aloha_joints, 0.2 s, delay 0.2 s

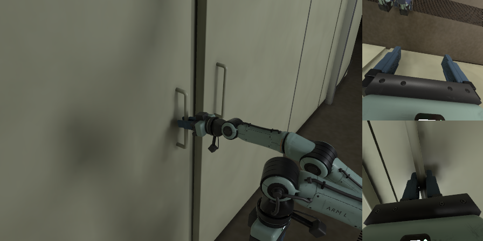R joints -31 51 -46 47 26 7 -12, 719 -131 1068, 97 -1 -26, 1 100 1, 20. L joints 32 -25 19 85 -9 104 -19, 165 312 1168, 0 0 -100, 0 100 0, 94. Torso joints 249. Camera -12 852 1873, 50 -67 -55, -80 -60 0
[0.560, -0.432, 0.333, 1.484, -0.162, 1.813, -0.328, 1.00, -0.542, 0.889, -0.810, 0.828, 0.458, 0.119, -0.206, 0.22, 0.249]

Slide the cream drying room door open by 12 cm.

[0.560, -0.430, 0.327, 1.482, -0.161, 1.812, -0.332, 1.00, -0.622, 0.966, -0.943, 0.787, 0.478, 0.153, -0.098, 0.00, 0.249]
